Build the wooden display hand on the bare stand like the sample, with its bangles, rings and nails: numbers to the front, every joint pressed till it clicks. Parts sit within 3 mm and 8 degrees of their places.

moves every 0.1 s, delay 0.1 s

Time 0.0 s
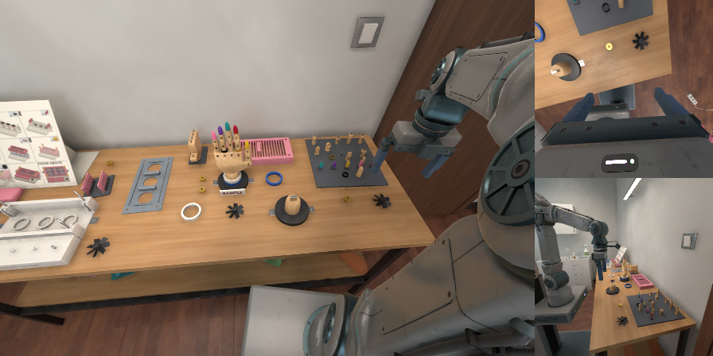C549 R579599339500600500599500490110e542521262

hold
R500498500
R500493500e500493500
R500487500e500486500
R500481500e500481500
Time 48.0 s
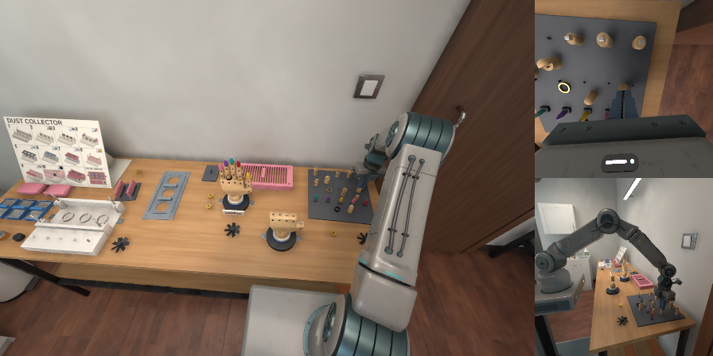C549 R600685400500600501600500502003e575572336

R500493500
hold
hold
R500500500
hold
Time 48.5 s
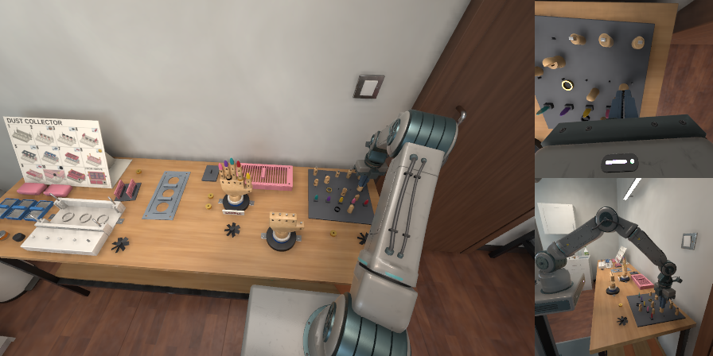C549 R600683400500600501600500502003e574570335

hold
R498492498500498500500
R494483496500495500500
R485476489500491500500
R476475482500486500500
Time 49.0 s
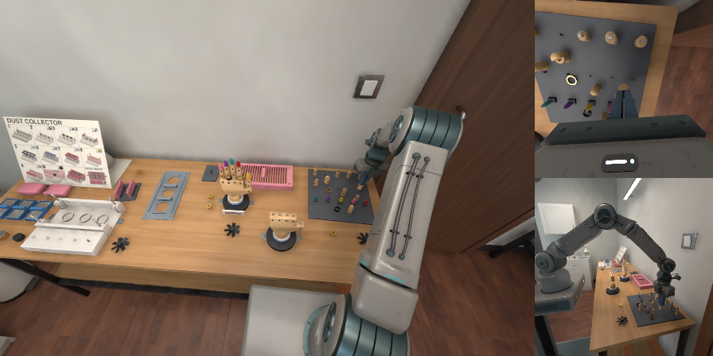C549 R599678398500600501600500507003e574567333

R469477477500482500500
R465480473500480500500
R463483472500479500500
R462485471500479500500
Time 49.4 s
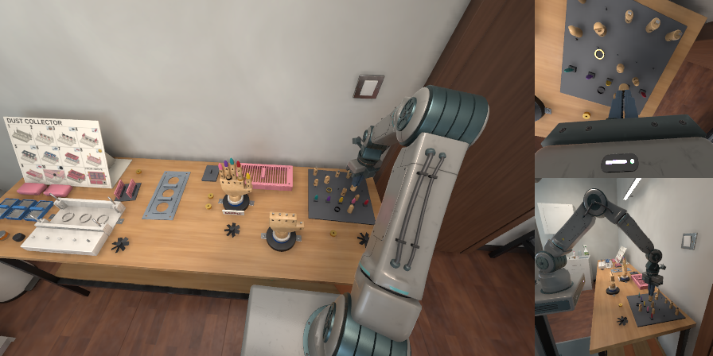C549 R585669388500600501594499534003e568553325

R462487471499479500500
R461487471499479500500
R462487471500479500500
R462486471500479501500
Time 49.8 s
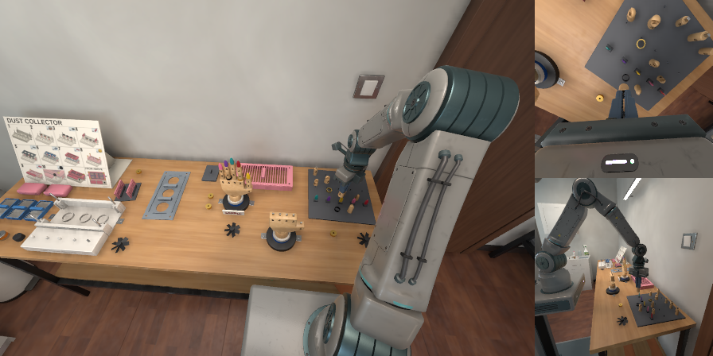C549 R568663375500600501578499562003e562542315

R462486471499479501500
R462487471499479500500
R461487472500479500500
R461487472500479500500
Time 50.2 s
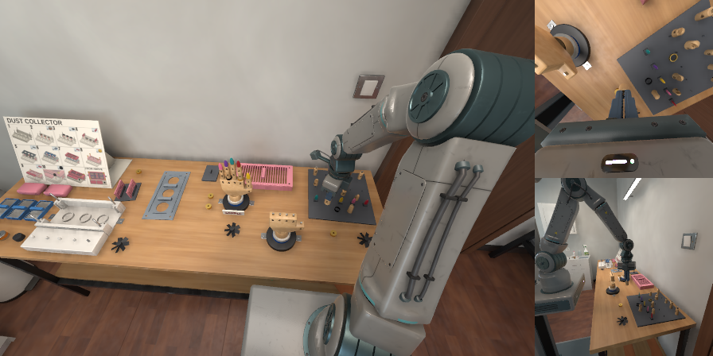C549 R551657362500600501554499584003e555534304

R462489471500479500500
R462492471499479501500
R466497475499481501500
R473503480500483500500
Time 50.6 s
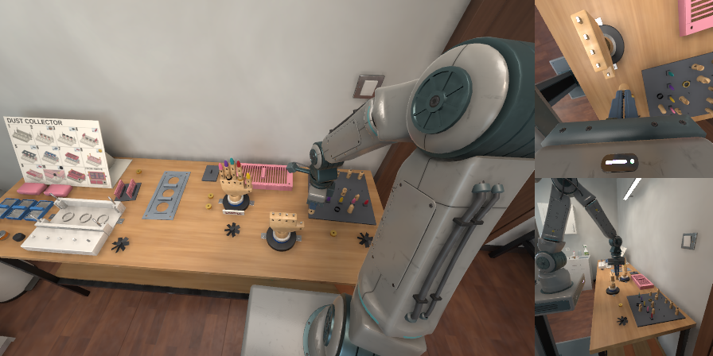C549 R534653350500600501525499597003e549528294

R483509487500487500500
R492511494500492501500
R498507498500496501500
hold
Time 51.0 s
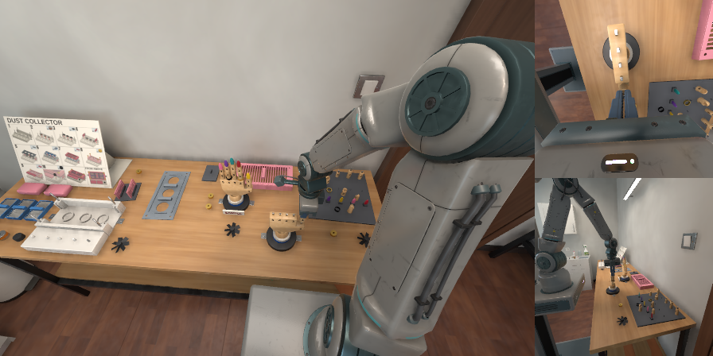C549 R528656345499600501508499600003e546527293

hold
R500500500
hold
hold
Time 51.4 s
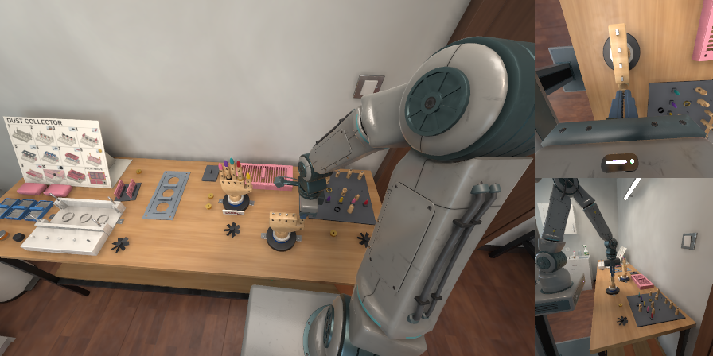C549 R528656345499600501508499600003e546528294

R500506500
R500511500
R500511500
R500507500
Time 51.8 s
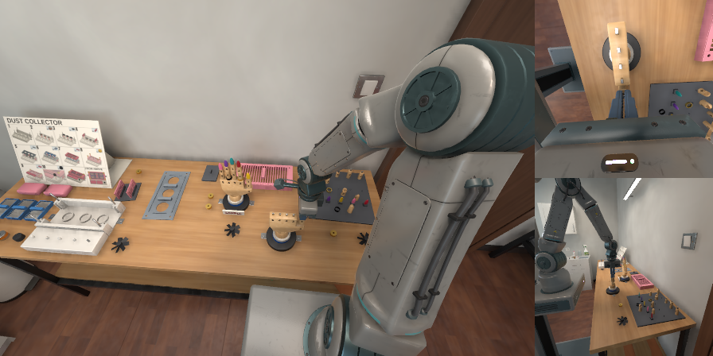C549 R528659345499600501508499600003e547529296

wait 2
R500500500
hold
R500501500
R500505500
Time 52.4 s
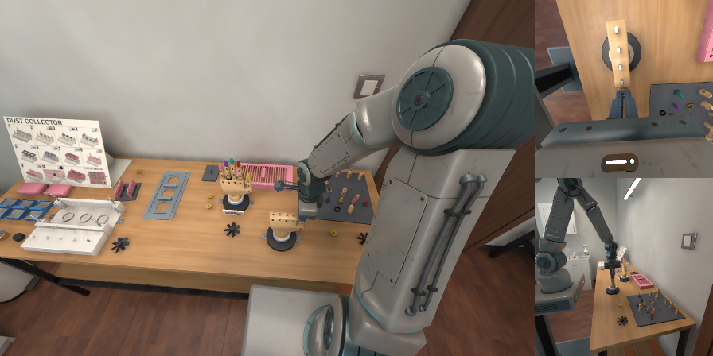C549 R528661345499600501508499600003e547529298

R500509500
R500511500
R500514500
R500514500
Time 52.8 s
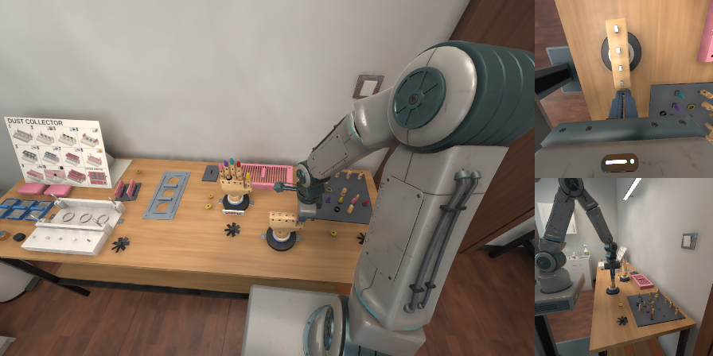C548 R528662346499600502508498600003e546530300

hold
hold
R500507500
R500500500
R500499500
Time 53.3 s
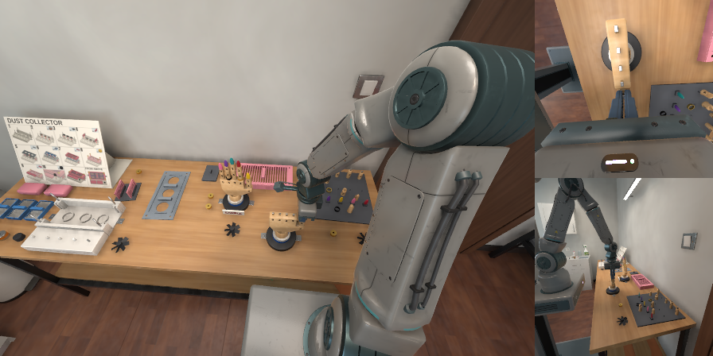C549 R528662345499600501508499600003e547530299

hold
hold
R500499500500500500515
hold
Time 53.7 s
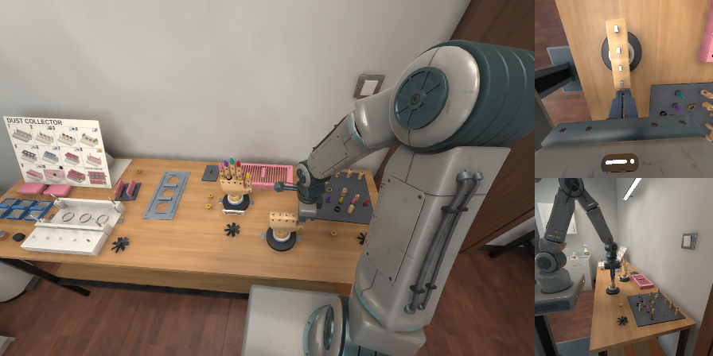C549 R528662345499600501508499600003e547530299

R500499500
hold
R502496502
R504489505
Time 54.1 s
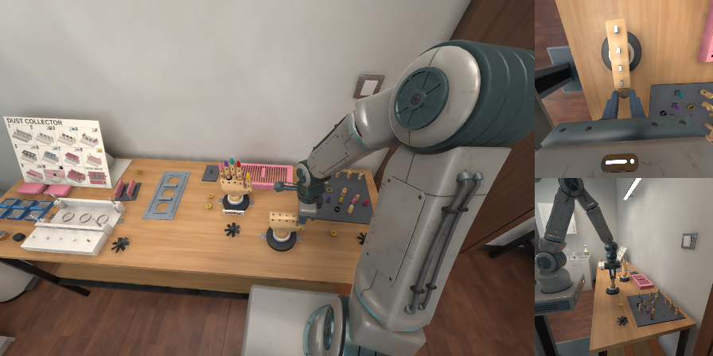C549 R528661345499600501508499600018e547530299

R509486514
R517489526
R524497535
R528504540
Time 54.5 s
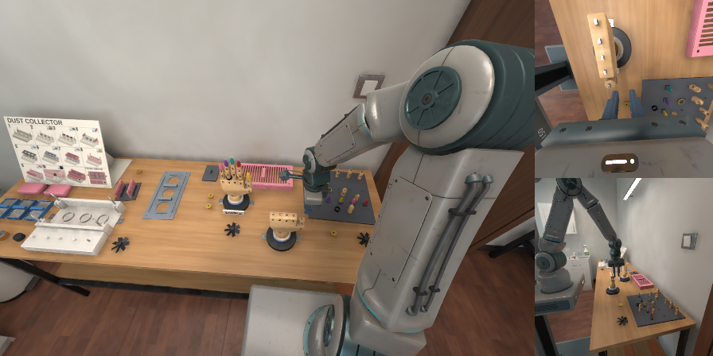C549 R533656353499600501508499600018e549530298

R529508541
R529511542
R529512541
R528512541
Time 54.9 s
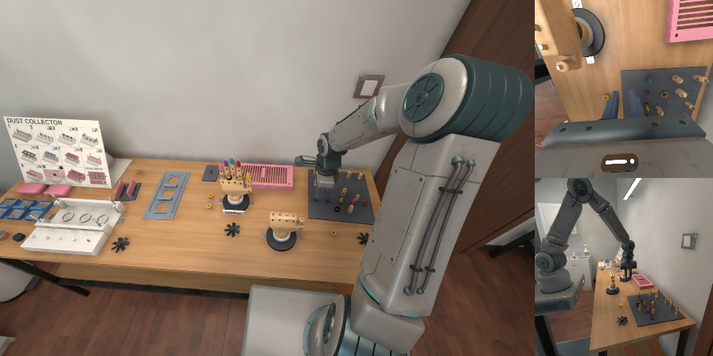C549 R546660371499600501508499600018e557537309

R528511541500501499500
R529511542
R528512542
R528512541
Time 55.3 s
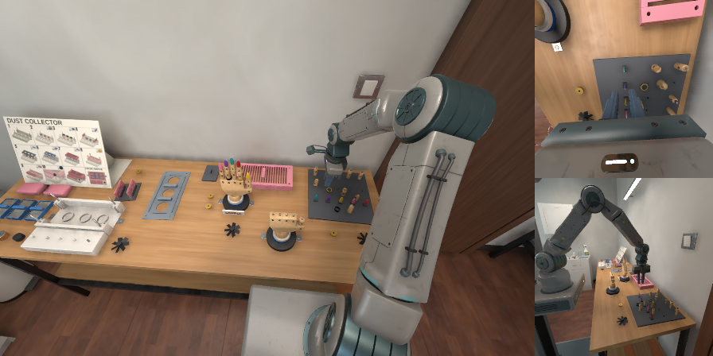C549 R559665390500600500509500600018e564548321

R528512541
R528512541
R528513541501501500500
R528516541
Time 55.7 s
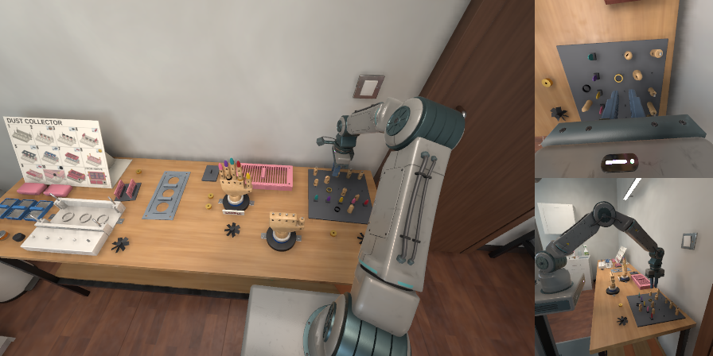C549 R571670408499600500509500600018e570562332

R525518536
R519520529
R513518520
R507516512
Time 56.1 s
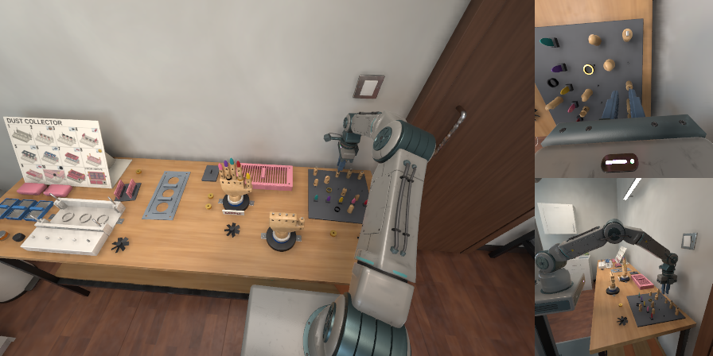C549 R581678422499600500510500599018e573581341

R502511505
R500505501
hold
hold
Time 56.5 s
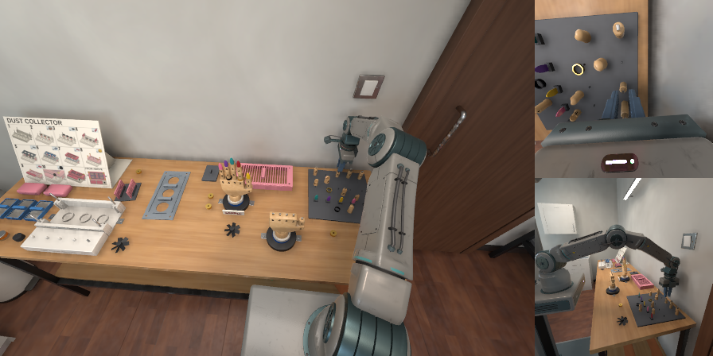C549 R582682424499600501510499599018e573587344

hold
hold
R500506499
R500513499
R500514499
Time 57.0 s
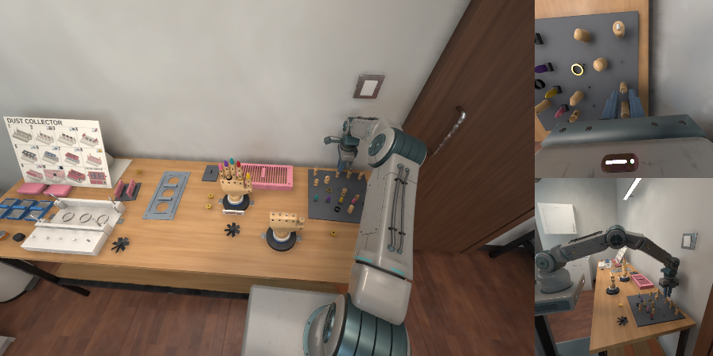C549 R582684424499600501510499599018e573587344

R500509500
R500504500
hold
hold
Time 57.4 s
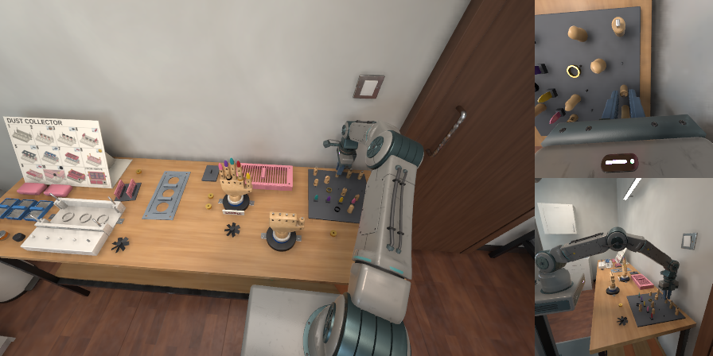C549 R582687424499600501510499599018e574590344

hold
R501500500500500500482
hold
R500500500
hold
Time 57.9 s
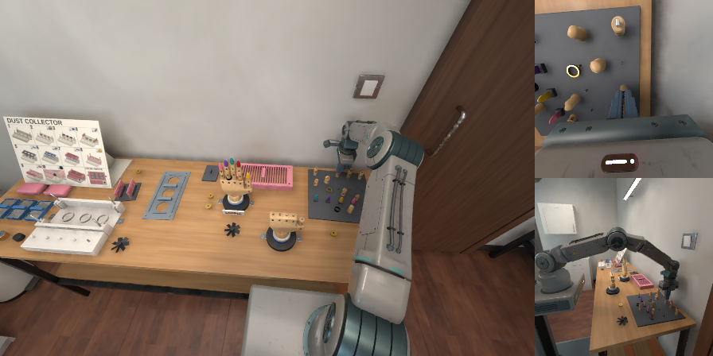C549 R582687424499600501510499599004e574590345

R500497500
R500493500
R500489500
R500488500
